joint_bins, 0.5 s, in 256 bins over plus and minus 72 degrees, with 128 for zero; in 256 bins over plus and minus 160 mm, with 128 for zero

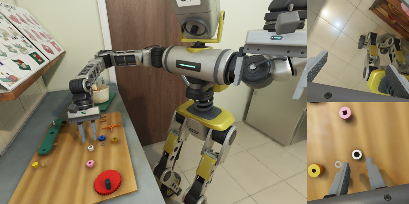R joints 88 52 -98 100 -86 61 -19, 485 -182 48, 15 32 -93, 90 -43 0, 31. L joints 28 120 18 134 -36 101 -133, 195 281 309, 0 0 -100, 0 -100 0, 110. Torso joints 388. Base. Camera 613 359 441, -59 -67 -44, -74 67 -3

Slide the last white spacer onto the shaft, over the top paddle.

124 122 127 124 125 124 129 71 128 128 128 128 128 128 128 255 128 128 128 128
